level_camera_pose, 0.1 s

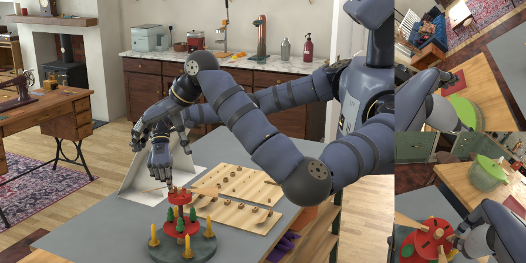R -112 691 1382, 13 99 -7, -9 -6 -99, 0, tips 15 37 124, 16 52 126, 6 45 63, -11 43 56, -22 42 51. L -89 409 1011, 0 100 0, 94 0 -35, 96, tips 15 12 123, 21 -106 124, 4 -106 125, -13 -107 122, -28 -104 102. Base. Camera 930, -1 35 94, 100 3 0
R472673596513599493491494401000t500500500i500500500m500500500r500500500l500500500 L478602503500600500594500465096t500500500i500500500m500500500r500500500l500500500 B500500500

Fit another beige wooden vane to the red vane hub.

R472673595t501509497i501492497
